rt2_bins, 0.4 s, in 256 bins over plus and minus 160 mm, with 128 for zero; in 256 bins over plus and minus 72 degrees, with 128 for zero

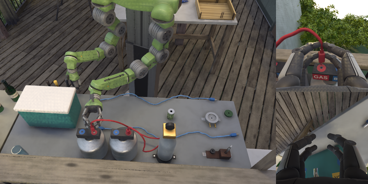R 429 -308 880, 21 -6 -98, 19 98 -2, 30, tips 18 -23 147, 18 22 147, -18 22 147, -18 -22 147. L 717 87 1098, 89 46 1, 46 -89 -2, 3, tips 18 9 144, 18 -11 144, -18 -15 145, -18 14 145. Base. Camera 1093 540 2033, -56 -28 -78, -44 90 -1

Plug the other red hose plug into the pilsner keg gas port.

0 128 128 128 128 128 128 194 128 128 128 128 128 128 128 128 128 128 128 128 128 127 120 128 127 128 255 128 128 128 128 128 128 128 128 128 128 128 128 128 128 128
